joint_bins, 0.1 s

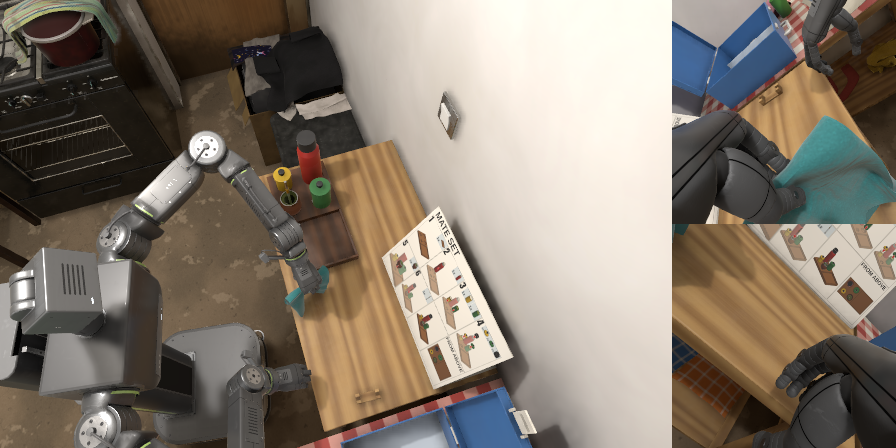R joints 95 43 -126 133 -152 68 -76, 419 -116 50, 1 0 -100, 99 13 1, 40, tips 13 13 104, 17 65 105, 4 66 105, -10 66 102, -23 67 92. L joints 104 47 -118 109 104 -34 -16, 488 100 130, 0 0 -100, -36 93 0, 0, tips 13 -29 104, 17 -42 105, 2 -39 106, -11 -38 102, -24 -40 92. Torso joints 679. Base. Camera 564 -289 1300, 3 44 -90, 99 -14 -4

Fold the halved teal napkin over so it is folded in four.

128 128 128 128 128 128 128 129 128 128 128 128 128 128 128 128 128 128 128 128 128 128 128 128 128 128 128 128 128 128 0 128 128 128 128 128 128 128 128 128 128 128 128 128 128 128 128 128 128 128
